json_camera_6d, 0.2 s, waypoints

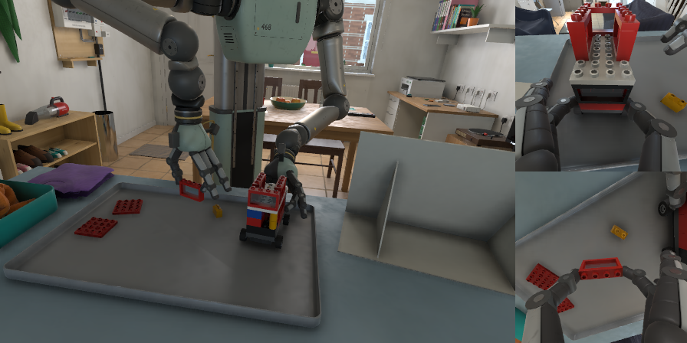R -158 26 728, -4 93 37, 87 22 -45, 56, tips 0 -38 145, 23 89 140, 0 36 146, -23 88 140. L 38 82 761, -23 72 -65, -97 -9 25, 58, tips 0 40 145, 23 -77 145, 0 -36 147, -23 -78 145. Base. Camera 410, 6 -92 -38
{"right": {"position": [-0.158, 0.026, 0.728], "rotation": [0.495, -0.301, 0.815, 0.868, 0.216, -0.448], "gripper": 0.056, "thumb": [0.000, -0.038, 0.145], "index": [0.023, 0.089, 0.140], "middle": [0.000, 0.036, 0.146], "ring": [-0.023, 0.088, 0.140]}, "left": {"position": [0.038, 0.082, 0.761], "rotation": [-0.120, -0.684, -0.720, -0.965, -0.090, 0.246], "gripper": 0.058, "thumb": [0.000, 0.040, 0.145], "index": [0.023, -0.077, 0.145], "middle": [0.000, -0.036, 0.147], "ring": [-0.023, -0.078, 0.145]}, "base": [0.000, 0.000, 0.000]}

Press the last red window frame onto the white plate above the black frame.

{"right": {"position": [-0.127, -0.012, 0.714], "rotation": [0.451, -0.315, 0.835, 0.891, 0.210, -0.402], "gripper": 0.042, "thumb": [0.000, -0.004, 0.134], "index": [0.023, 0.085, 0.142], "middle": [0.000, -0.012, 0.125], "ring": [-0.023, 0.082, 0.144]}, "left": {"position": [0.038, 0.082, 0.761], "rotation": [-0.121, -0.684, -0.720, -0.965, -0.089, 0.247], "gripper": 0.043, "thumb": [0.000, 0.021, 0.141], "index": [0.023, -0.078, 0.145], "middle": [0.000, -0.007, 0.139], "ring": [-0.023, -0.078, 0.145]}, "base": [0.000, 0.000, 0.000]}
